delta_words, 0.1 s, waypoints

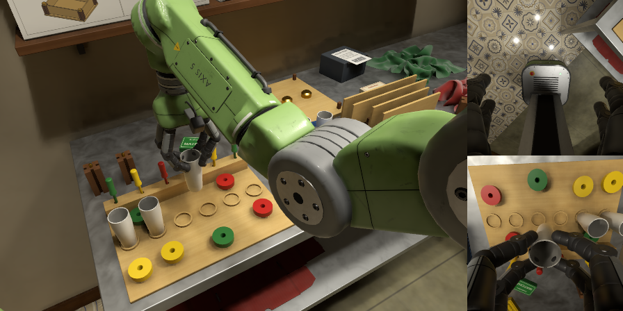R -104 389 473, -1 100 1, -90 -1 -45, 15, tips 19 -16 146, 18 16 145, -18 15 145, -18 -16 145. L -199 335 69, 0 100 0, 39 0 92, 126, tips 18 74 147, 18 -74 147, -18 -74 147, -18 74 147. Base. Camera 554, -4 63 77, 100 6 0

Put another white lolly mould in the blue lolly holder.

R right 27 up 13 away 15 tipaway 0 close 14t500516493i500477490m500478490r500523490 L away 1 tipaway 0 B500500500
